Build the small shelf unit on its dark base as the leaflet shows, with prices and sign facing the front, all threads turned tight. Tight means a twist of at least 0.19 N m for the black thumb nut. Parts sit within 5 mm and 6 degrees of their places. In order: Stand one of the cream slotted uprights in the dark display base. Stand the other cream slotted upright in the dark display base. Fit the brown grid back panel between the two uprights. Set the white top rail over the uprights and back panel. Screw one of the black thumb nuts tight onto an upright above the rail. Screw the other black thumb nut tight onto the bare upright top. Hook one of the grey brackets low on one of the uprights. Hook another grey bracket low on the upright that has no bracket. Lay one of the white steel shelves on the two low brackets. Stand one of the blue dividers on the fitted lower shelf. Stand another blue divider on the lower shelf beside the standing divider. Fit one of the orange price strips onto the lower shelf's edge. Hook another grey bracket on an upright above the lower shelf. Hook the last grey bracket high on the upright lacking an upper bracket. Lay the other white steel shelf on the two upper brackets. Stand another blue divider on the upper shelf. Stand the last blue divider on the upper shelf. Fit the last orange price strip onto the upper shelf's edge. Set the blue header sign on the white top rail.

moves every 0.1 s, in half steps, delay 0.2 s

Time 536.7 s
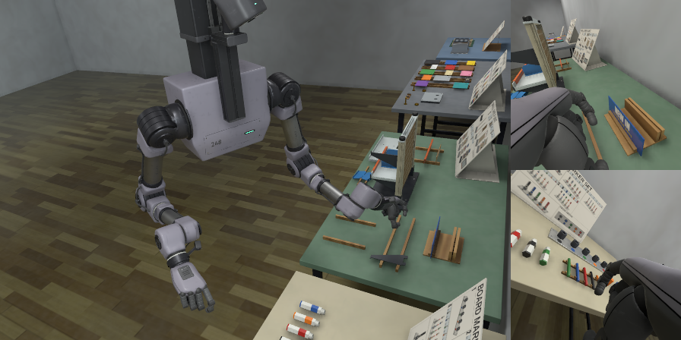C529 R440717445504596471559475423030t516516608i524577610m505543574r489540566l473538559e387684549 L612736545541589480448504415029t515484608i524423609m505456574r489460566l473462560e526692595

L473576486516488533500
L473572488514488531500
L475564488512490529500
L479550490510492523500
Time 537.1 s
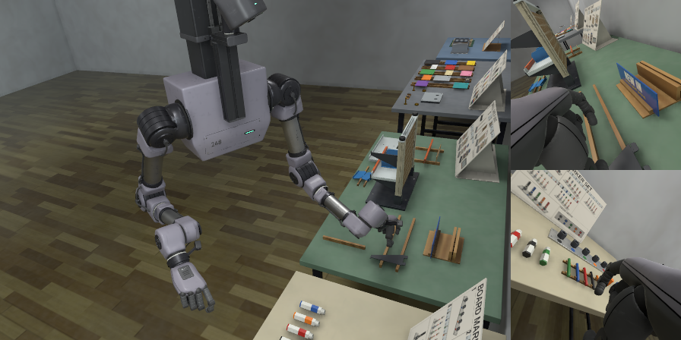C529 R439717445504596471559475423030t516516608i524577610m505543574r489540566l473538559e387684549 L605754542519598494455504411029t515484608i524423609m505456574r489460566l473462560e528693580

L484534495507494517500
L492518497
hold
hold
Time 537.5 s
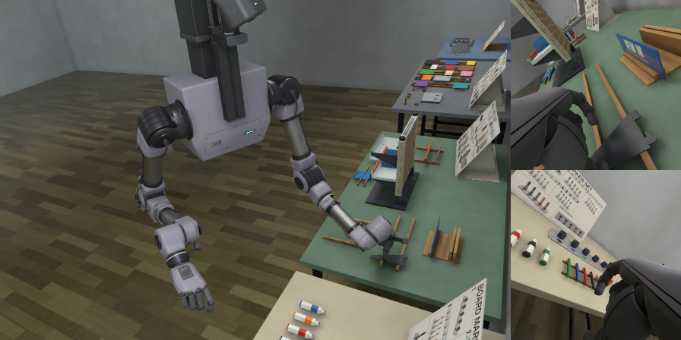C529 R440717445504596471559475423030t516516608i524577610m505543574r489540566l473538559e387684549 L599765540502600502460503408029t515484608i524423609m505456574r489460566l473462560e532692569

hold
L500504502
L500510502
L500516502502500500500
L500518500
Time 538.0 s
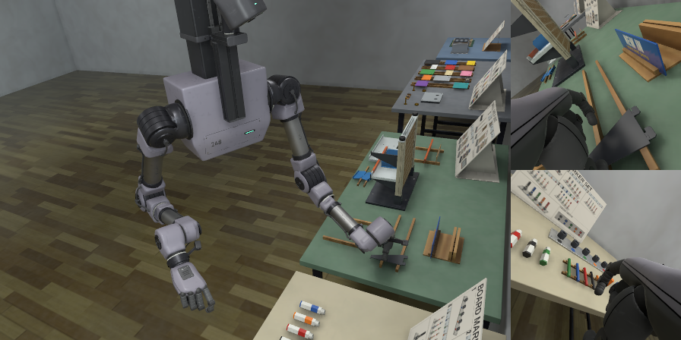C529 R439717445504596471559475423030t516516608i524577610m505543574r489540566l473538559e387684549 L599766540501600503460503408029t515484608i524423609m505456574r489460566l473462560e532692568

L500520500
L500520500
L500518502
L500516500
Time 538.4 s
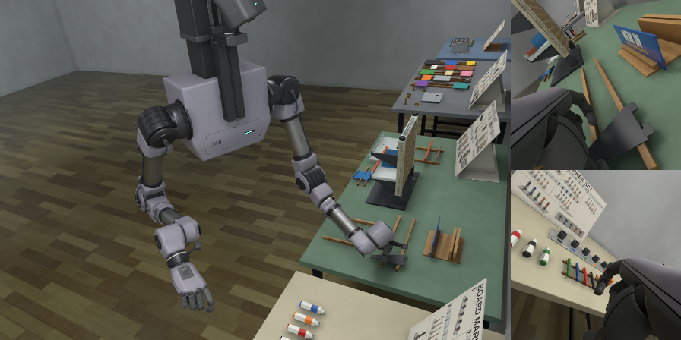C529 R439717445504596471559475423030t516516608i524577610m505543574r489540566l473538559e387684549 L599770540501600503460504408029t515484608i524423609m505456574r489460566l473462560e532691566

L500512500
L500508500
L500504500
hold
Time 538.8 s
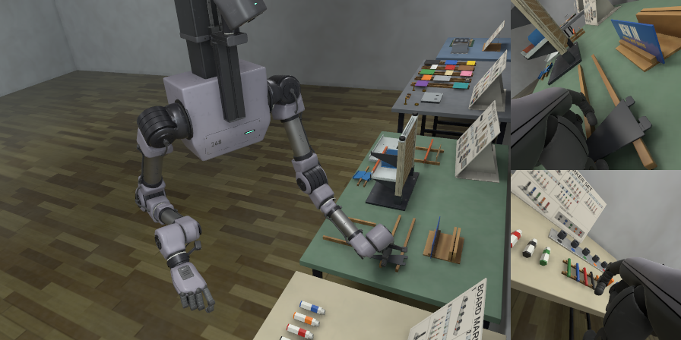C529 R439717445504596471559475423030t516516608i524577610m505543574r489540566l473538559e387684549 L599773541501600504460504408029t515484608i524423609m505456574r489460566l473462560e533691565

hold
Lt500499500i500501500
Lt500496500i499505500
hold
Lt500494500i500505500
Li500505500
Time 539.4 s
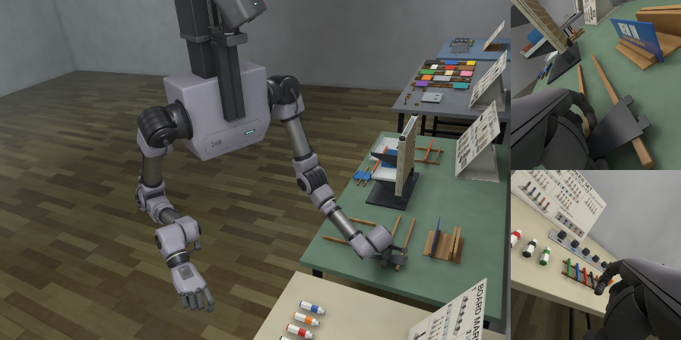C529 R439717445504596471559475423030t516516608i524577610m505543574r489540566l473538559e387684549 L599774541501600503460504408027t515483608i524425609m505456574r489460566l473462560e533691564

Lt500499500i500502500
Li500502499m500500499r500500499l500500499
Lt501496499i500505498m500500497r500500497l500500497
Lt501492498i500507497
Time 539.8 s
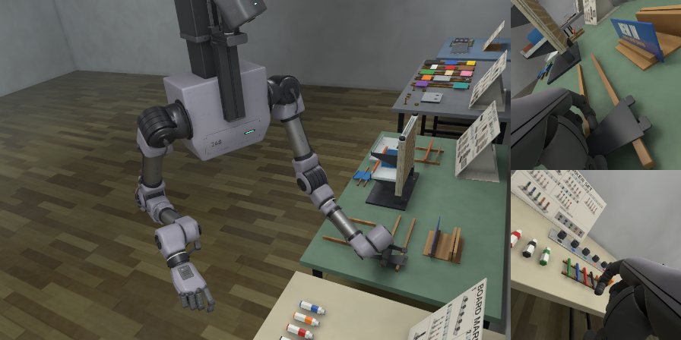C529 R440717445504596471559475423030t516516608i524577610m505543574r489540566l473538559e387684549 L599774541501600503460504408021t515479608i523429610m505456574r489460566l473462560e533691564

Lt501493498m500500497r500500497l500500497
L500500500i500505499m500500497r500500497l500500498
L500496500t501497500i500503500m500500497r500500497l500500498
L500492500m500500497r500499498l500499498
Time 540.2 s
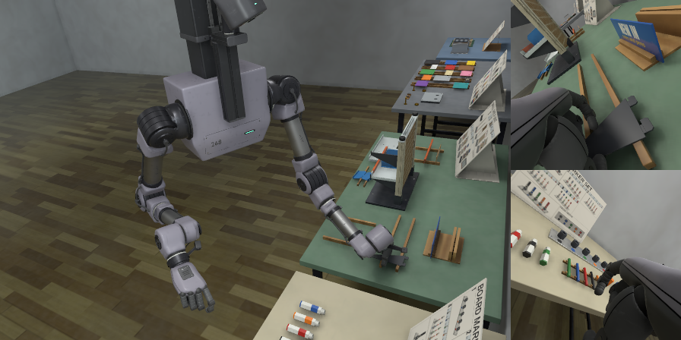C529 R440717445504596471559475423030t516516608i524577610m505543574r489540566l473538559e387684549 L599774541501600503460504408019t515478608i523431609m505456571r489460563l473462557e533691564

L500480500i500504499
L500470500
L500470502
L500474500
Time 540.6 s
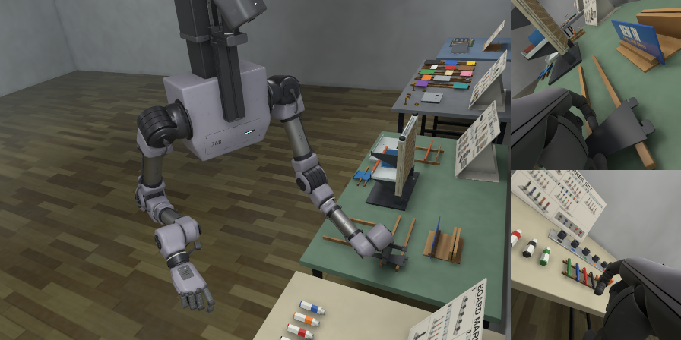C529 R439717445504596471559475423030t516516608i524577610m505543574r489540566l473538559e387684549 L599771541501600503460504408019t516477609i523431609m505456567r489459560l473462554e533691566

L500484500
L500494500
hold
hold
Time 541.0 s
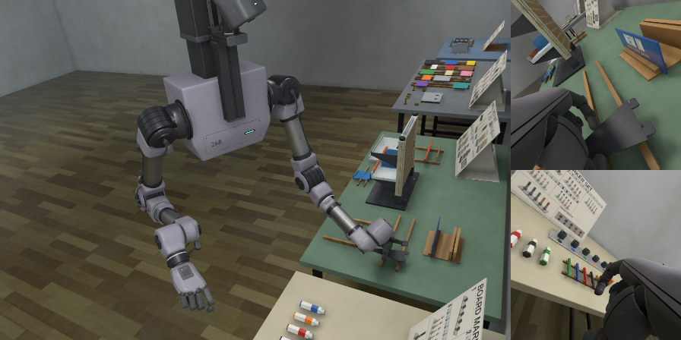C529 R439717445504596471559475423030t516516608i524577610m505543574r489540566l473538559e387684549 L599766541501600503460504408019t516478609i523431609m505456567r488459560l473461554e532692568

L510486505496502504500
L519470511489504509500
L531454522485504517500
L540442527479506521500
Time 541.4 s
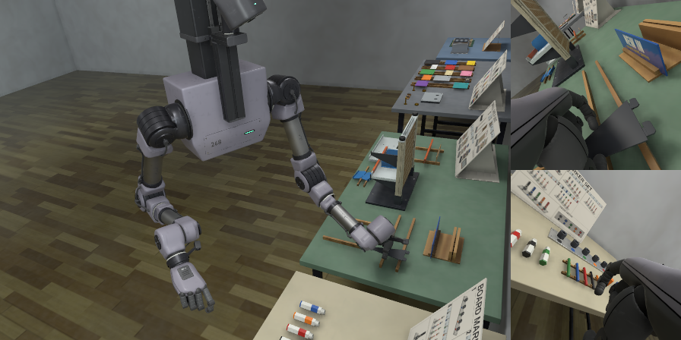C529 R439717445504596471559475423030t516516608i524577610m505543574r489540566l473538559e387684549 L600764541499600501459501409019t516478609i523431609m505456567r488459560l473461554e532692569

L548432529474508522500
L552426532472510524500
L554420530472510526500
L554416530474510528500
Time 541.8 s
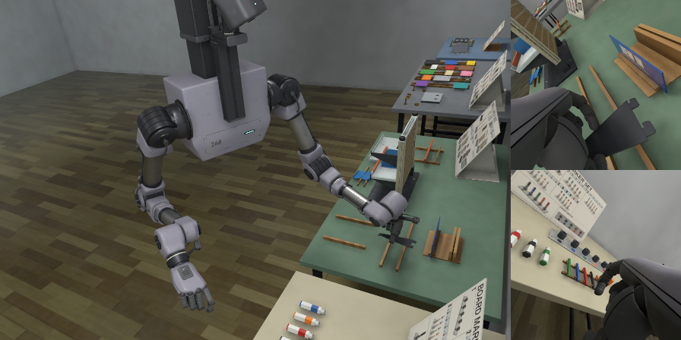C529 R439717445504596471559475423030t516516608i524577610m505543574r489540566l473538559e387684548 L608752546485598486456480412019t516478609i523431609m505456567r488459560l473461554e542689583

L552412530476510528500
L550408530476510528500
L544402529476512526500
L540400529478512527500
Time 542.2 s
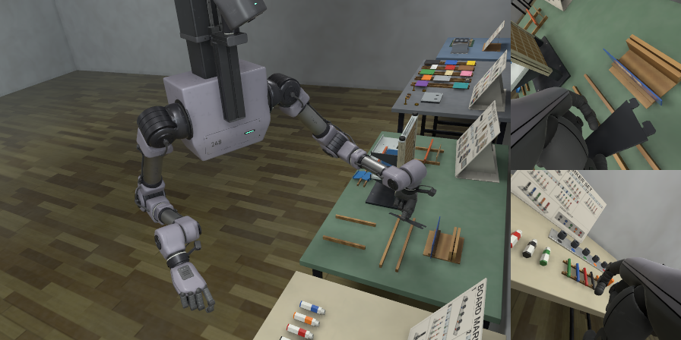C529 R439717445504596471559475423030t516516608i524577610m505543574r489540566l473538559e387684548 L618734552465589471456456421019t516478609i523431609m505456567r488459560l473461554e562675602

L534394524480510527500
L529394520480508527500t500496499i500503499m500500501l500500501
L525392518480508525500
L523392518480508525500
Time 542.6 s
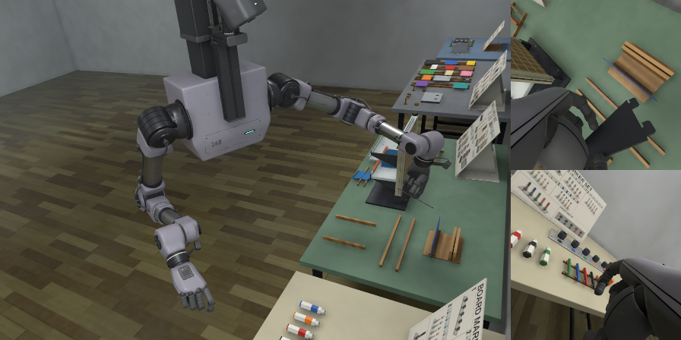C529 R440717445504596471559475423030t516516608i524577610m505543574r489540566l473538559e387684548 L624713557447575462460438433019t516478609i523431609m505456567r488459560l473461554e580649615

L521396514480506523500
L517408511481502521500
L511426509483500517500
L508446507487500513500
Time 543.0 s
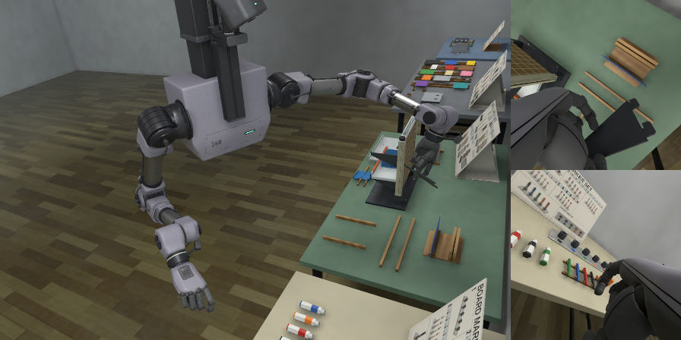C529 R440717445504596471559475423030t516516608i524577610m505543574r489540566l473538559e387684549 L628690559433559456469423444019t515478609i523431610m505456568r488459560l473461555e588623618

L504470504
hold
hold
hold
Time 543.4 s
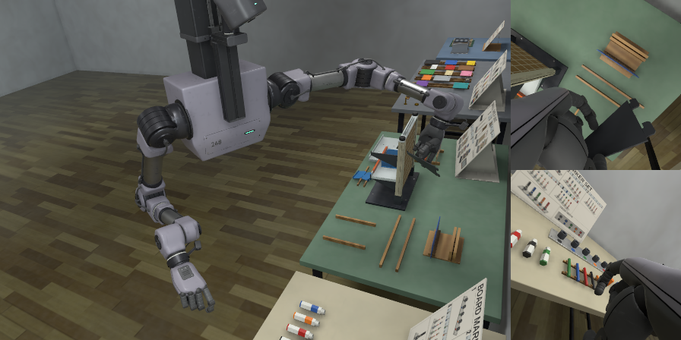C529 R439717445504596471559475423030t516516608i524577610m505543574r489540566l473538559e387684549 L629680560429551452475417450019t515477609i523431610m505456568r488459560l473461555e590612617

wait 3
L500502502
hold
L500500500
hold
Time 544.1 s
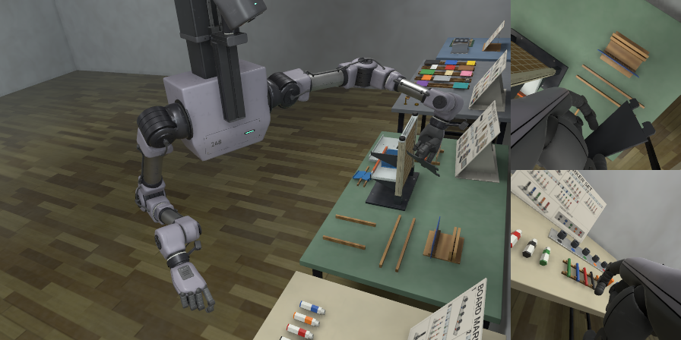C529 R439717445504596471559475423030t516516608i524577610m505543574r489540566l473538559e387684549 L629681560429551452475417450019t515477609i523431610m505456568r488459560l473461555e590611617

hold
B500502502
B501509506
B502519513
B503529521
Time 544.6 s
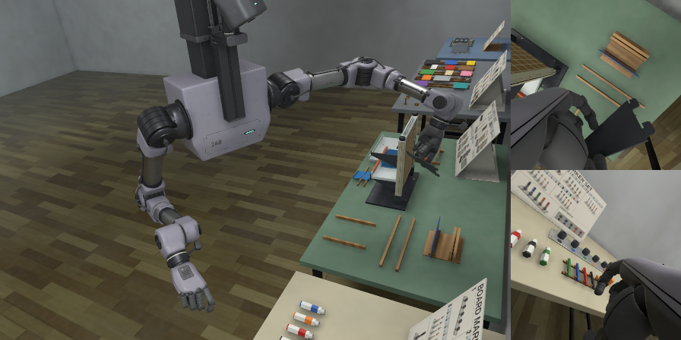C529 R440717445504596471559475424030t516516608i524577610m505543574r489540566l473538559e387684549 L629681561429551451475417450019t515477609i523431610m505456568r488459560l473461555e591611617

B504537527
B505546534
B506554539
B506559542
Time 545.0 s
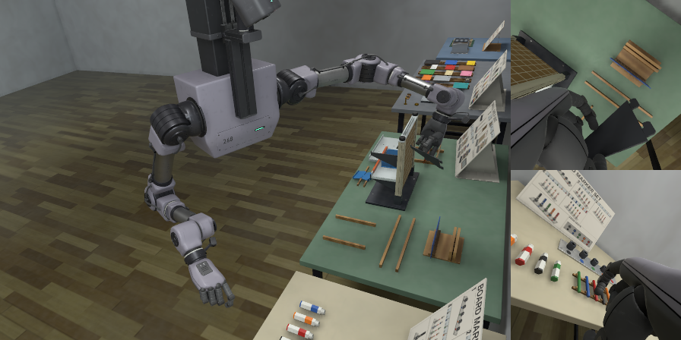C529 R456717448505596471563475427030t516516608i524577610m505543574r489540566l473538559e398684549 L638681575431551448478417449019t515477609i523431610m505456568r488459560l473461555e597611629

B506565546
B507568549
B507570551
B506569550
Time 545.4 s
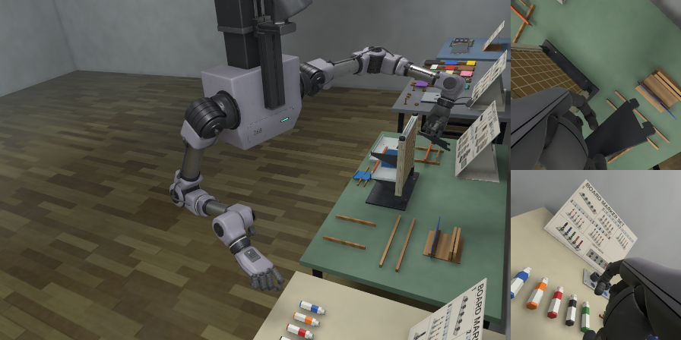C529 R492717460509596472572475435030t516516608i524577610m505543574r489540566l473538559e422684553 L657681607438551440484417447019t515477609i523431610m505456568r488459560l473461555e610611656

B506569549
B506567548
B506563546
B506557541
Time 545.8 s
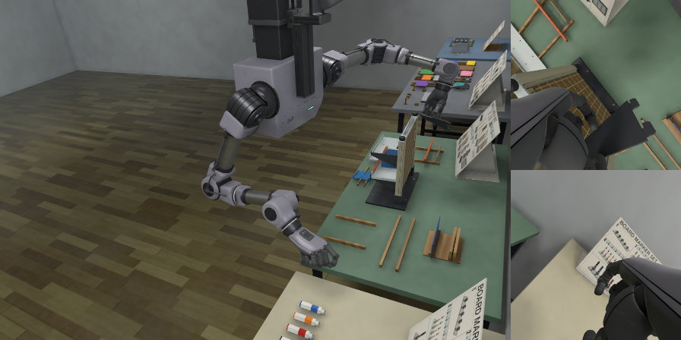C529 R533717479513596474581475447030t516516608i524577610m505543574r489540566l473538559e450685561 L675681650448550431493417445019t515477609i523431610m505456568r488459560l473461555e620611691

B505550536
B505542531
B504535526
B503525519
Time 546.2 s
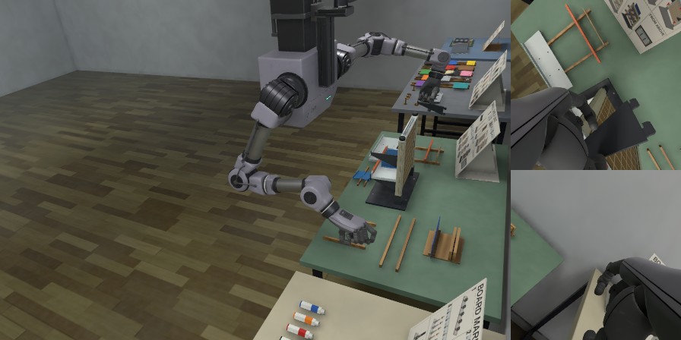C529 R565717501516596476587475457030t516516608i524577610m505543574r489540566l473538559e472685571 L684681688457551425499417444019t515477609i523431610m505456568r488459560l473461555e625611721

B502516512
hold
hold
hold
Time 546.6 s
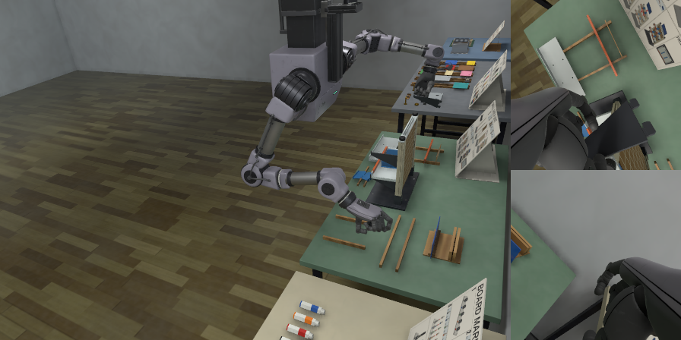C529 R579717512517596477589475462030t516516608i524577610m505543574r489540566l473538559e482685576 L687681706462551423503417444019t515477609i523431610m505456568r488459560l473461555e626611736

hold
hold
L490516503494500502500
L476536504488500505500
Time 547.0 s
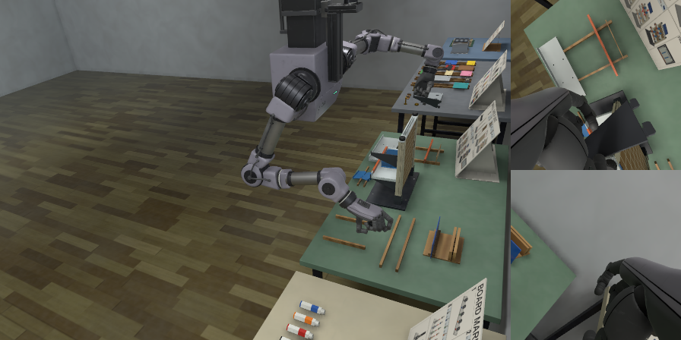C529 R579717512517596477589475463030t516516608i524577610m505543574r489540566l473538559e482684576 L687681706462551423503417444019t515477609i523431610m505456568r488459560l473461555e626611736

L459556509481500509500
L445568510475500508500
L431578513471500508500
L425578515469500510500
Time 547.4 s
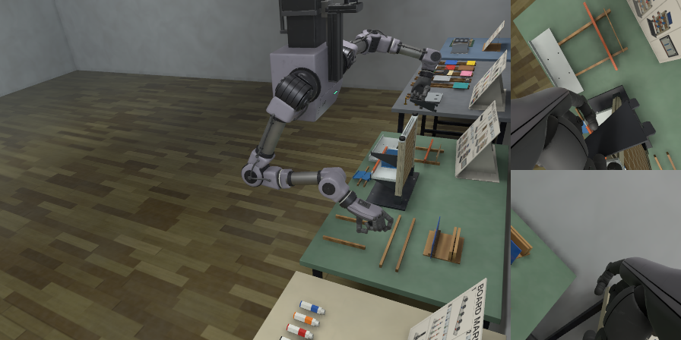C529 R579717512517596477589475463030t516516608i524577610m505543574r489540566l473538559e482684576 L682687707460543419506413451019t515477609i523431610m505456568r488459560l473461555e625612736

L417574508469500510500
L414570502469500508500
L422560491472500506500
L435550477474500504500
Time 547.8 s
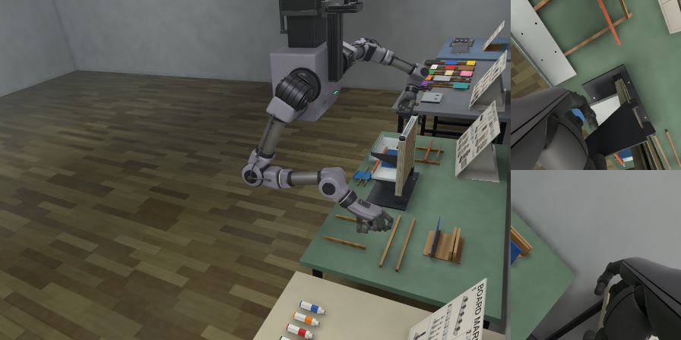C529 R579717512517596477589475463030t516516608i524577610m505543574r489540566l473538559e482684576 L666702709458521412512405472019t515477609i523431610m505456568r488459560l473461555e620622738

L450538470480500503500
L468524472486500501500
L485510483492500499500
hold
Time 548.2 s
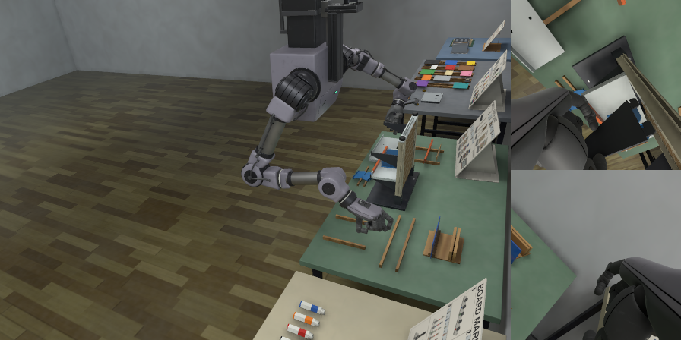C529 R579717512517596477589475463030t516516608i524577610m505543574r489540566l473538559e482684576 L652713705458502409516402491019t515477609i523431610m505456568r488459560l473461555e613633739

L500500500
hold
hold
hold
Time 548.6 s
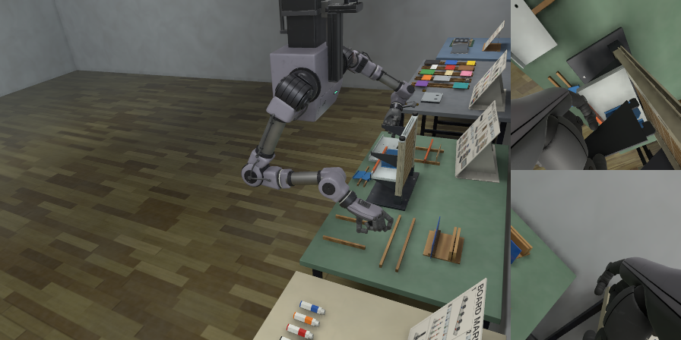C529 R579717512517596477589475463030t516516608i524577610m505543574r489540566l473538559e482684576 L650714703458499409516401494019t515477609i523431610m505456568r488459560l473461555e612635739

hold
L500498498
hold
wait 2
L502500500
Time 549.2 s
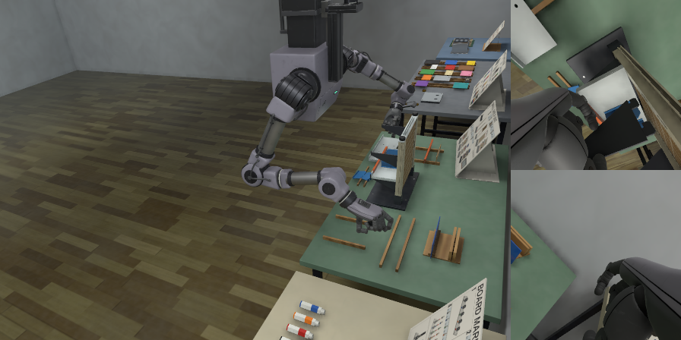C529 R579717512517596477589475463030t516516608i524577610m505543574r489540566l473538559e482684576 L650714702458499409516401494019t515477609i523431610m505456568r488459560l473461555e612634739

L504500498
L504502496500502500500
L504502496
L506500496
L506500496
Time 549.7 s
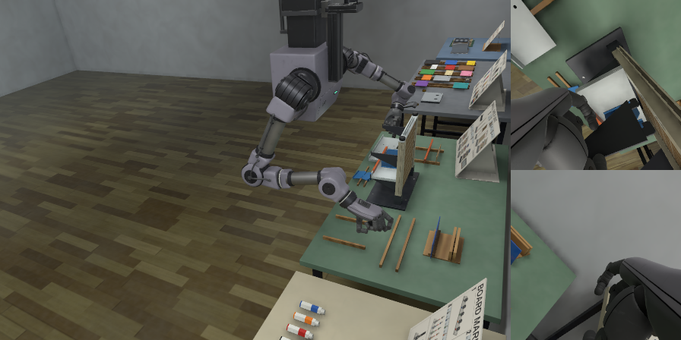C529 R579717512517596477589475463030t516516608i524577610m505543574r489540566l473538559e482684576 L650714702457499410516401494019t515477609i523431610m505456568r488459560l473461555e612635739

L506500496
L504500498502502498500
hold
L500500500500500500500
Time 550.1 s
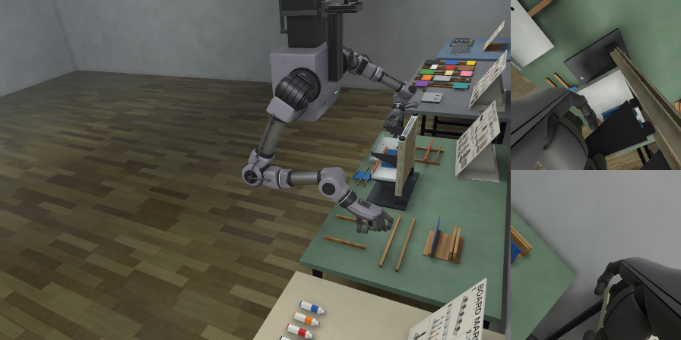C529 R579717512517596477589475463030t516516608i524577610m505543574r489540566l473538559e482684576 L652714701457499410516401494019t515477609i523431610m505456568r488459560l473461555e612637738

hold
hold
hold
hold
L500500498
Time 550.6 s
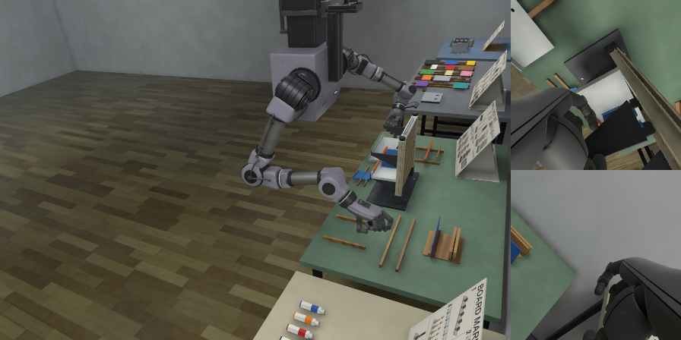C529 R579717512517596477589475463030t516516608i524577610m505543574r489540566l473538559e482684576 L652714701457500410515401493019t515477609i523431610m505456568r488459560l473461555e612637738

hold
L502500498
L504500498
L506500496
L506500496
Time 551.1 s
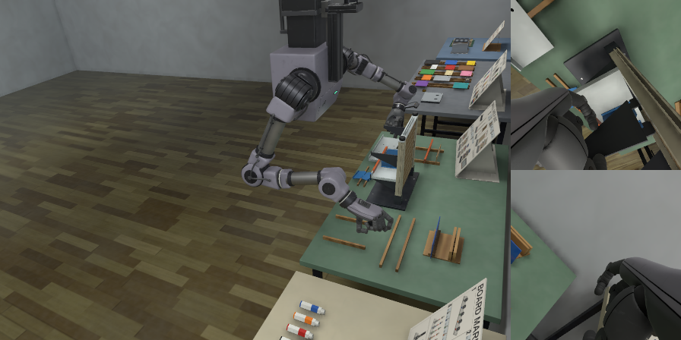C529 R579717512517596477589475463030t516516608i524577610m505543574r489540566l473538559e482684576 L652714701457500410515401493019t515477609i523431610m505456568r488459560l473461555e612637738

hold
hold
hold
L502498500
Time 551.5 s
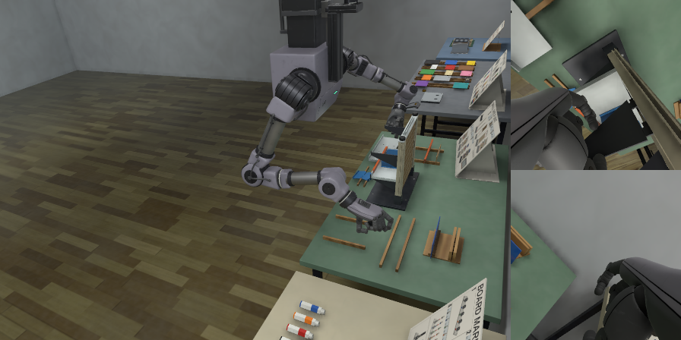C529 R579717512517596477589475463030t516516608i524577610m505543574r489540566l473538559e482684576 L653714700457499410515401493019t515477609i523431610m505456568r488459560l473461555e612638737

L504498498502502502500
L508498497
L508498495502502504500
L508500497
L508500497502500502500
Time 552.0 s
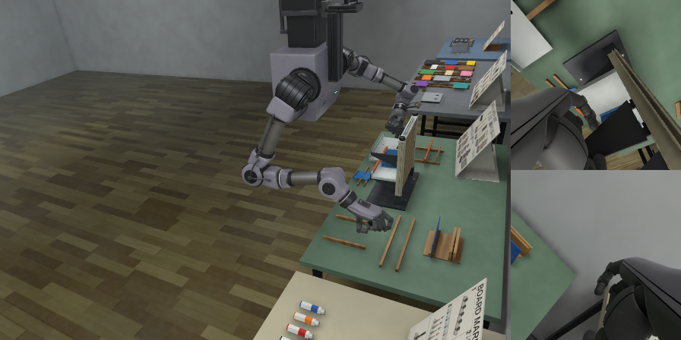C529 R579717512517596477589475463030t516516608i524577610m505543574r489540566l473538559e482684576 L654714700456500410516402492019t515477609i523431610m505456568r488459560l473461555e612639737

L506504496
L504504496
L502506498
L500506500
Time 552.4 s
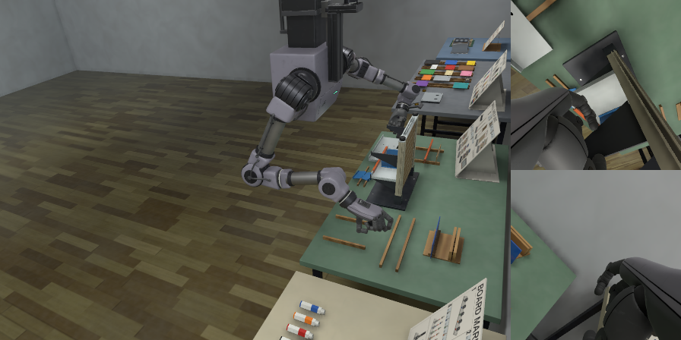C529 R579717512517596477589475463030t516516608i524577610m505543574r489540566l473538559e482684576 L655714699456500410518402491019t515477608i523431610m505456568r488459560l473461555e613642736

L500506500
L500506500
hold
hold
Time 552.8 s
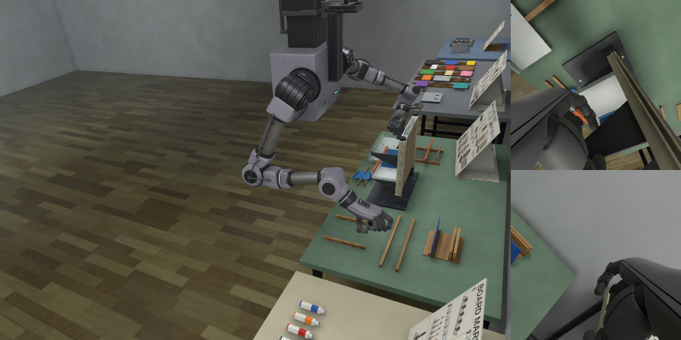C529 R579717512517596477589475463030t516516608i524577610m505543574r489540566l473538559e482684576 L655715699456500410518402491019t515477608i523431610m505456568r488459560l473461555e612644735

hold
Lt501498499i500501500
Lt499500500i500501500
Lt500501500i500499500
hold
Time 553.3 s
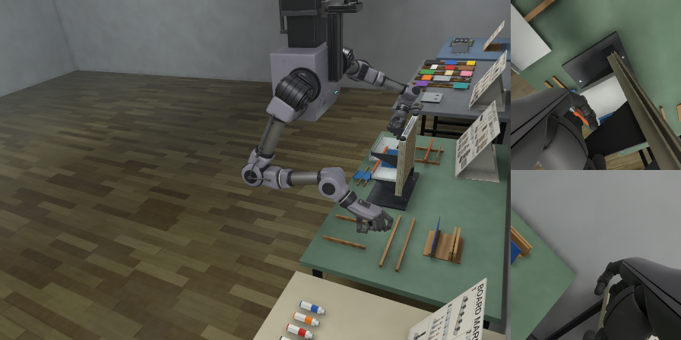C529 R579717512517596477589475463030t516516608i524577610m505543574r489540566l473538559e482684576 L655716699456500410518402491019t515477608i523431610m505456568r488459560l473461555e612644735

Lt500502500i500499500
Lt500502500i500499500
Lt500505500i500494500
Lt501505500i501492499m500500503r500501503l500501502
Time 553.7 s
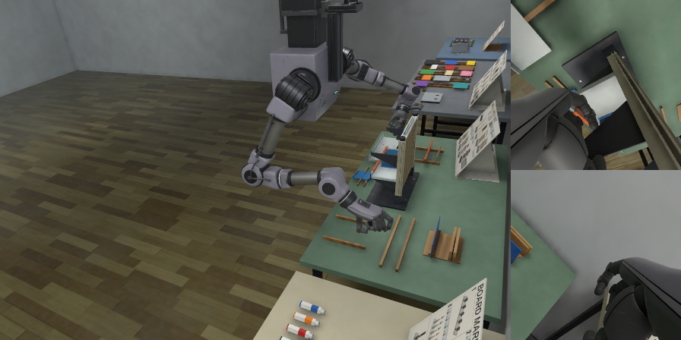C529 R579717512517596477589475463030t516516608i524577610m505543574r489540566l473538559e482684576 L655716699456500410518402491021t514479608i523429610m505456568r488459560l473461555e612644735

Lm500500505r500501504l500501503
Li500499500r500501504l500501503
L502500502m500500503r500500503l500500502
L503500508
